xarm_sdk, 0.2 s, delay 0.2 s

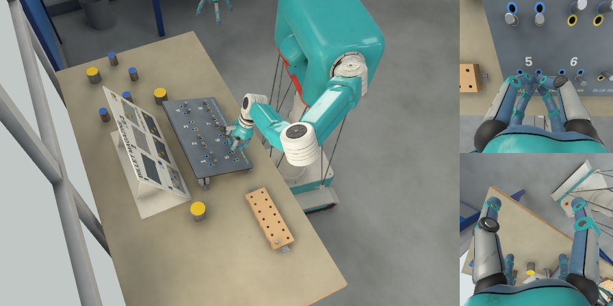R 322 -399 215, 0 0 -100, 0 100 0, 126, tips 0 -73 123, 72 0 123, 0 72 123, -72 0 123. L 402 228 103, 35 7 -94, 77 -58 24, 6, tips 0 9 122, 9 0 123, 0 -10 123, -10 0 123. Base. Camera 625 998 1303, -14 -52 -84, -97 26 0
right.set_servo_cartesian([322.4, -399.0, 215.1, -180.0, -0.1, -180.0])
right.set_gripper_position(850)
right.move_thumb(0.0, -72.6, 123.2)
right.move_index(72.4, 0.0, 123.3)
right.move_middle(0.0, 72.4, 123.3)
right.move_ring(-72.4, 0.0, 123.3)
left.set_servo_cartesian([402.0, 227.6, 103.4, 165.3, -14.6, 56.8])
left.set_gripper_position(40)
left.move_thumb(0.0, 9.1, 122.1)
left.move_index(8.9, 0.0, 122.6)
left.move_middle(0.0, -10.3, 122.8)
left.move_ring(-10.4, 0.0, 123.1)
base.move(0.0, 0.0, 0.0)

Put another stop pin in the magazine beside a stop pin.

right.set_servo_cartesian([322.1, -398.7, 215.3, -180.0, 0.0, -180.0])
left.set_servo_cartesian([403.4, 223.9, 99.3, 165.2, -14.6, 56.8])
left.set_gripper_position(0)
left.move_thumb(0.0, -4.8, 113.3)
left.move_index(-14.0, 0.0, 106.5)
left.move_middle(0.0, 13.2, 107.3)
left.move_ring(14.2, 0.0, 106.8)
